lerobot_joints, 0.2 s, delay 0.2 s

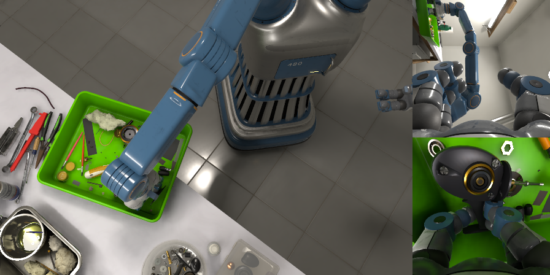R joints 23 70 -54 32 36 78 173, 533 -544 30, -4 3 -100, -78 62 5, 8, tips 0 -18 115, 15 9 120, -15 17 116. L joints 44 54 27 109 57 82 37, 418 96 196, 0 -94 34, 16 34 93, 46, tips 0 35 116, 15 -34 117, -15 -34 117. Torso joints 86. Camera 687 -402 901, -31 4 -95, 14 99 0
{"right_j1.pos": 22.5, "right_j2.pos": 70.0, "right_j3.pos": -54.3, "right_j4.pos": 31.7, "right_j5.pos": 35.7, "right_j6.pos": 78.5, "right_j7.pos": 172.6, "right_grip.pos": 7, "right_thumb_x.pos": 0.0, "right_thumb_y.pos": -18.2, "right_thumb_z.pos": 115.0, "right_index_x.pos": 15.0, "right_index_y.pos": 8.8, "right_index_z.pos": 120.0, "right_middle_x.pos": -14.7, "right_middle_y.pos": 16.8, "right_middle_z.pos": 116.2, "left_j1.pos": 44.1, "left_j2.pos": 53.6, "left_j3.pos": 26.6, "left_j4.pos": 109.2, "left_j5.pos": 56.6, "left_j6.pos": 81.9, "left_j7.pos": 37.0, "left_grip.pos": 40, "left_thumb_x.pos": 0.0, "left_thumb_y.pos": 34.7, "left_thumb_z.pos": 115.9, "left_index_x.pos": 15.3, "left_index_y.pos": -33.6, "left_index_z.pos": 117.2, "left_middle_x.pos": -15.1, "left_middle_y.pos": -33.7, "left_middle_z.pos": 117.0, "t1.pos": 85.8}

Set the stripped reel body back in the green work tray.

{"right_j1.pos": 22.9, "right_j2.pos": 70.4, "right_j3.pos": -54.2, "right_j4.pos": 30.9, "right_j5.pos": 35.8, "right_j6.pos": 78.5, "right_j7.pos": 172.9, "right_grip.pos": 0, "right_thumb_x.pos": 0.0, "right_thumb_y.pos": -15.5, "right_thumb_z.pos": 113.2, "right_index_x.pos": 15.0, "right_index_y.pos": 2.6, "right_index_z.pos": 116.9, "right_middle_x.pos": -15.7, "right_middle_y.pos": 14.5, "right_middle_z.pos": 115.1, "left_j1.pos": 44.1, "left_j2.pos": 53.6, "left_j3.pos": 26.6, "left_j4.pos": 109.2, "left_j5.pos": 56.6, "left_j6.pos": 81.9, "left_j7.pos": 37.0, "left_grip.pos": 41, "left_thumb_x.pos": 0.0, "left_thumb_y.pos": 34.9, "left_thumb_z.pos": 115.8, "left_index_x.pos": 15.6, "left_index_y.pos": -33.4, "left_index_z.pos": 117.2, "left_middle_x.pos": -14.7, "left_middle_y.pos": -34.2, "left_middle_z.pos": 116.9, "t1.pos": 85.8}
